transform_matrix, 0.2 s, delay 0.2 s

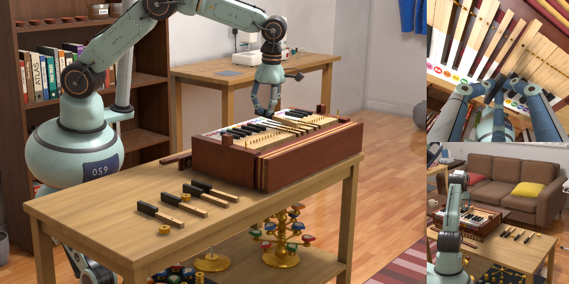R 479 313 165, -8 0 -100, 0 -100 0, 14, tips 0 -13 147, 13 10 147, -12 10 146. Base. Camera 1543 -1056 602, -66 69 -30, 73 69 -1
matrix: 0.997 0.002 -0.080 0.479 0.002 -1.000 -0.002 0.313 -0.080 0.002 -0.997 0.165; gripper: 0.014; thumb: 0.000 -0.013 0.147; index: 0.013 0.010 0.147; middle: -0.012 0.010 0.146
base: 0.000 0.000 0.000

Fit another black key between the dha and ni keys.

matrix: 0.997 -0.022 -0.068 0.478 -0.023 -1.000 -0.016 0.316 -0.068 0.017 -0.998 0.154; gripper: 0.000; thumb: 0.000 0.004 0.137; index: 0.009 -0.002 0.142; middle: -0.007 -0.003 0.141
